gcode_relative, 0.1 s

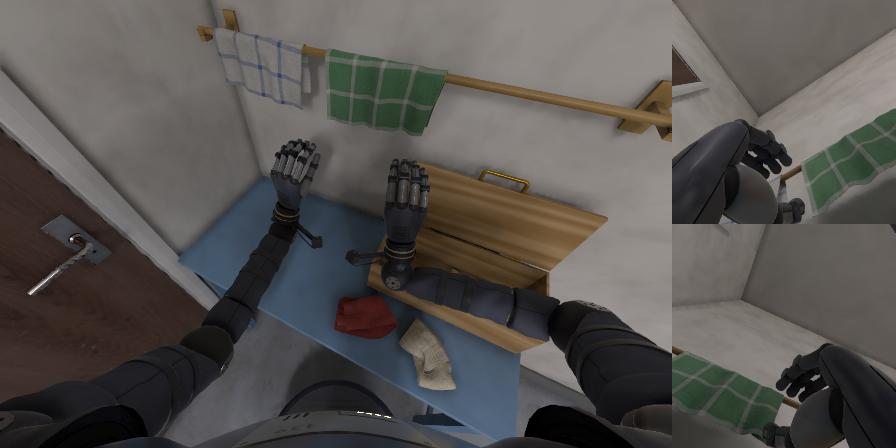R 513 -122 387, 89 -12 45, -42 20 89, 36, tips 15 21 124, 21 72 126, 4 73 125, -13 73 122, -27 75 109. L 598 52 368, 71 -50 49, 44 -22 -87, 36, tips 15 -21 124, 21 -72 125, 4 -72 125, -13 -73 122, -28 -74 109. Base. Head 0 52. Camera 125 0 720, 61 0 -79, 0 -100 0

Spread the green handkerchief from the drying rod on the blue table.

T1 G91 G1 X0.1 Y-0.6 Z3.1 A-1.0 B-1.2 C0.2 S36.4
T2 G91 G1 X0.1 Y-1.1 Z0.8 A-0.5 B-0.8 C-0.4 S35.8
